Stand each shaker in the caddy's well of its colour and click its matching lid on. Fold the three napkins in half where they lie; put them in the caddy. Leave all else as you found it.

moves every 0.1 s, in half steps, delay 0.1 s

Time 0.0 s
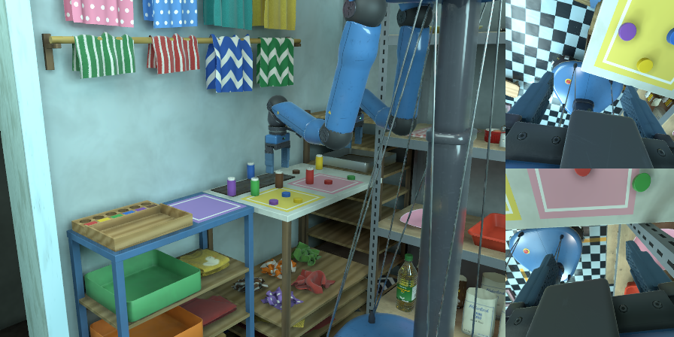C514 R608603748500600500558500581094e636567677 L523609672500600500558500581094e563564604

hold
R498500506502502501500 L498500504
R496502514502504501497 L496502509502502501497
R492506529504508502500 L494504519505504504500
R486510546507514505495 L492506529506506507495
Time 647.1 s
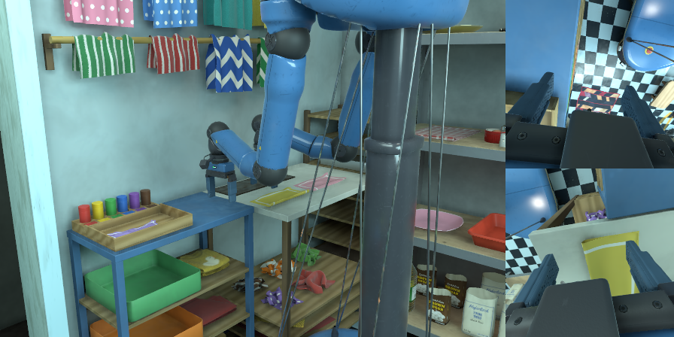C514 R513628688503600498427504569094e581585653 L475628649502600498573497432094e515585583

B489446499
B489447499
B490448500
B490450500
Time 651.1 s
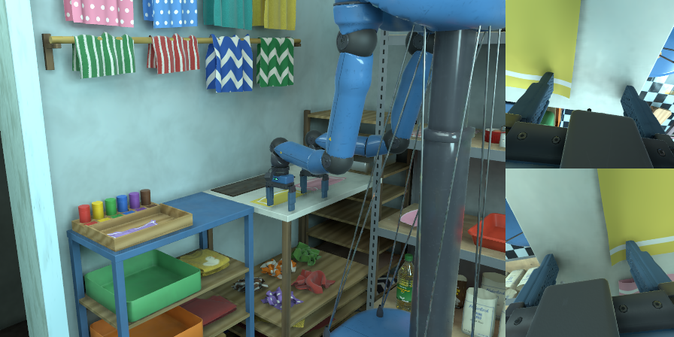C514 R564649721501600499427502569094e634586686 L527649682501600499572498431094e567586614

R520506485 L516504483
R520504485 L515504485
R517504486 L515504485
R514506489 L512506488
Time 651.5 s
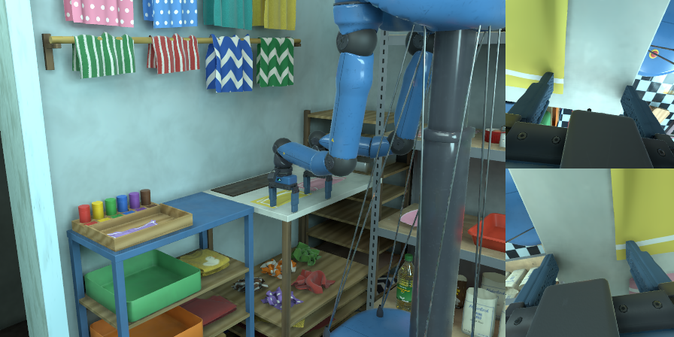C514 R567649719501600499427502569094e638586684 L529649679501600499572498431094e569587611

R511506490 L508506491
L508504492
hold
R506506496
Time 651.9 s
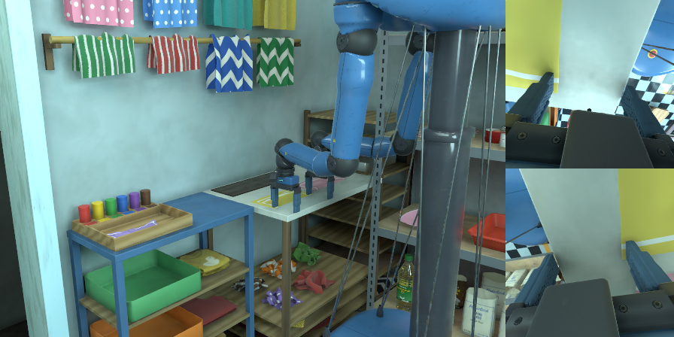C514 R568649717501600499428502569094e639587683 L531649678501600499572498431094e570587609

hold
R506504496
R503500497 L502500496
R502494501 L501494498
R500486500 L500486500
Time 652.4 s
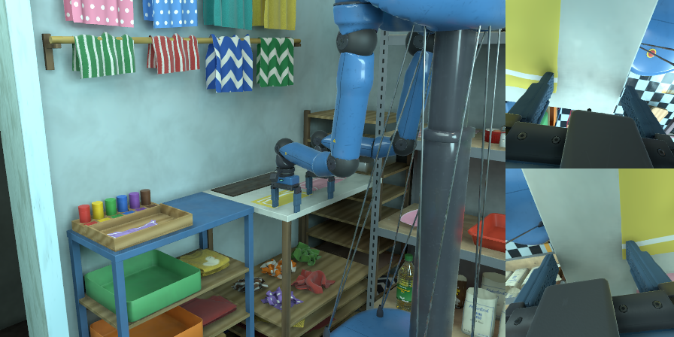C514 R569648717502600498427503569094e640587683 L531648677502600498572498431094e570587609

R497480503498500499486 L498480504498500499486
R486478511 L487478514
R473478523498500499472 L475478526499500497472
R460484537 L462484538
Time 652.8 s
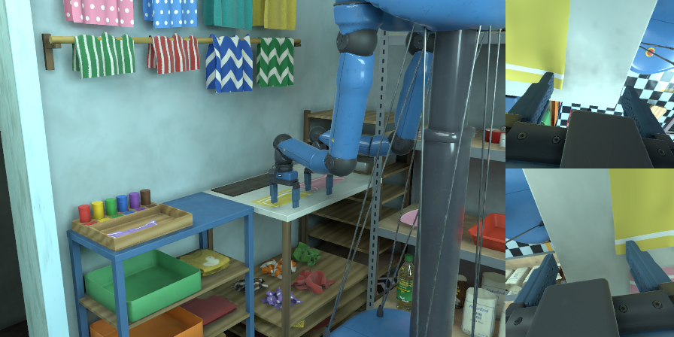C514 R567644719502600497427504569091e638586684 L529644680502600498572497431094e569587611

R451490547501500498469 L452490545500500500460
R451500547 L451498547500500500471
R456506542500500500500 L455506544
R468512530 L467512531
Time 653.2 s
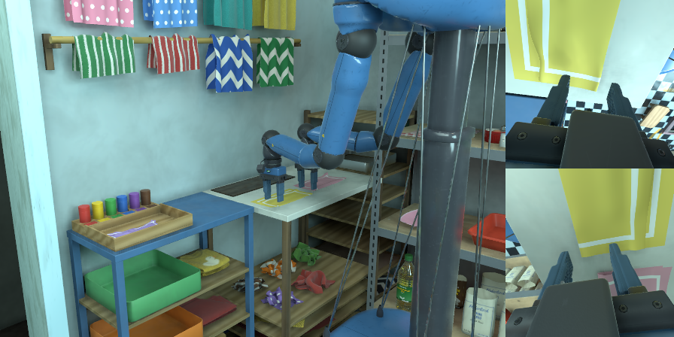C514 R556643729504600497427505569052e626583691 L519643689504600497572495431052e561584622

R481516518 L481516518
R492518508 L492518508
R499516502 L498518499
R501514498 L501514498
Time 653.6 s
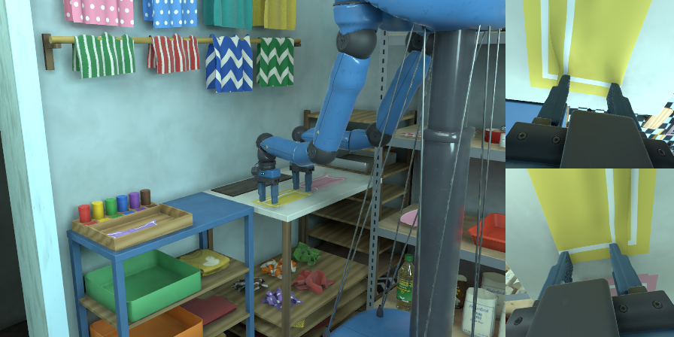C514 R552647732503600497427505569052e620581695 L515647693504600497572495431052e557581628

R500512500 L500510500
R500508500 L500508500
R500506500 L500506500
R499506502 L499506502498500499500
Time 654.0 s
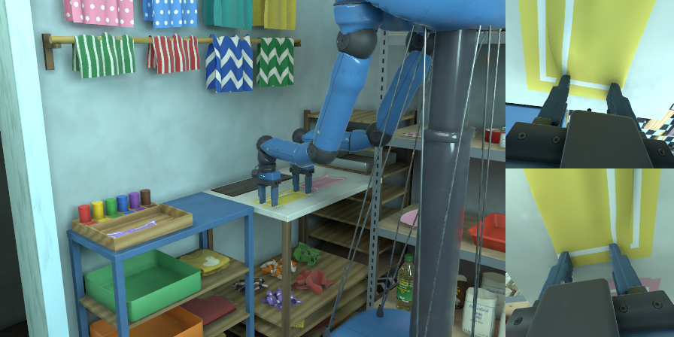C514 R552649732503600497427504569052e620581695 L515649693503600498572496431052e557581628

R496506505498500499500 L496506505
R492506508 L492506508
R489506510499500497500 L489506510
R488506512 L486506511
